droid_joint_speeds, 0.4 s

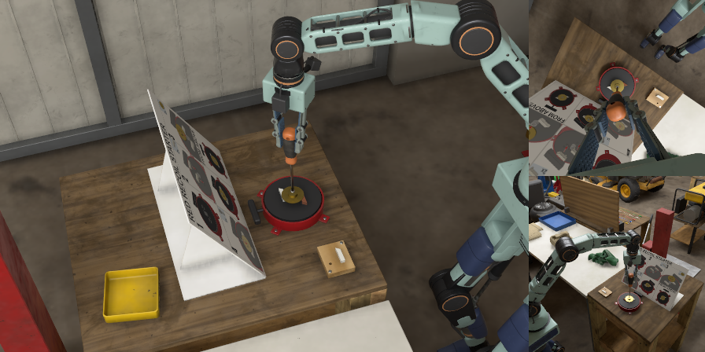R joints 27 35 9 66 -5 80 -67, 571 -211 235, 0 0 -100, -75 66 0, 32. Torso joints 394. Base. Camera 886 922 1434, -14 -65 -75, -97 26 -4

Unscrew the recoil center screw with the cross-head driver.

[0.23, 0.00, 0.41, 0.06, -0.24, -0.02, -1.97, 0.84, 0.000, 0.000, 0.000, 0.000]
